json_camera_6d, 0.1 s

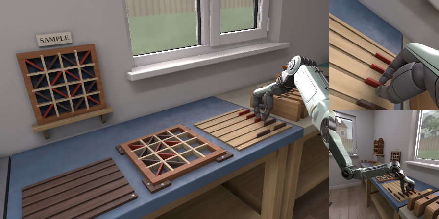R 409 27 993, 4 91 41, -40 -36 84, 0, tips 20 44 149, 21 70 150, 8 53 89, -13 48 80. Base. Camera 449, -9 -93 -37
{"arm": {"position": [0.409, 0.027, 0.993], "rotation": [-0.917, 0.196, -0.347, -0.396, -0.360, 0.845], "gripper": 0.000, "thumb": [0.020, 0.044, 0.149], "index": [0.021, 0.070, 0.150], "middle": [0.008, 0.053, 0.089], "ring": [-0.013, 0.048, 0.080]}, "base": [0.000, 0.000, 0.000]}

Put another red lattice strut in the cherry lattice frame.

{"arm": {"position": [0.409, 0.028, 0.994], "rotation": [-0.917, 0.197, -0.346, -0.396, -0.361, 0.845], "gripper": 0.000, "thumb": [0.020, 0.049, 0.148], "index": [0.022, 0.067, 0.150], "middle": [0.008, 0.053, 0.089], "ring": [-0.013, 0.048, 0.079]}, "base": [0.000, 0.000, 0.000]}
